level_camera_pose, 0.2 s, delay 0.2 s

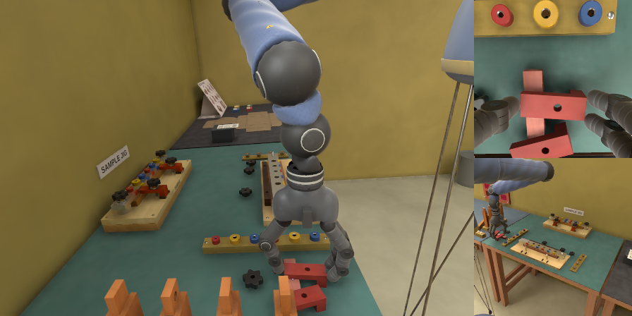R 94 386 400, 0 100 0, 99 0 -14, 78, tips 0 -51 176, 15 50 178, -15 50 178. Camera 426, -3 36 93, 100 9 0
R524597350500600500599500486078t500500500i500500500m500500500

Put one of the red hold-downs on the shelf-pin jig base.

R526597350500600501599500486060t500511499i500492499m500492499
